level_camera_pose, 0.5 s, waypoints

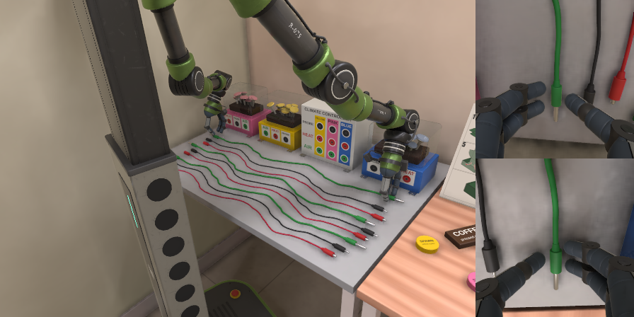R 418 681 901, 5 100 2, 62 -5 78, 20, tips 0 -19 145, 12 18 147, -12 18 147. L -164 662 1456, 1 100 6, -74 5 -67, 21, tips 0 20 146, 12 -18 147, -12 -18 147. Base. Camera 701, -5 49 87, 100 10 0
R604670475505600502562495578020t500500500i500500500m500500500 L459666614501600506426505433021t500500500i500500500m500500500 B500500500

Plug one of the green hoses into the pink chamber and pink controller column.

R602670472504600500562497578021t500499500 Lt500500501
